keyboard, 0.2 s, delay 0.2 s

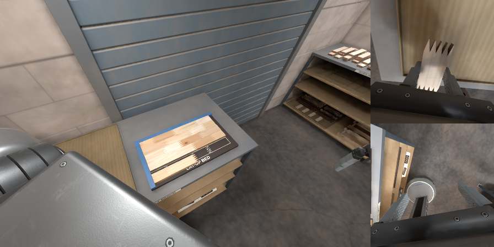R 509 409 162, 0 100 0, 88 0 -48, 110. L -621 679 33, 0 100 0, 93 0 37, 47. Base. Head 29 49. Camera 748, 0 75 66, 100 0 0

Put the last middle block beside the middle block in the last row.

L> d42 w22 e5 x14
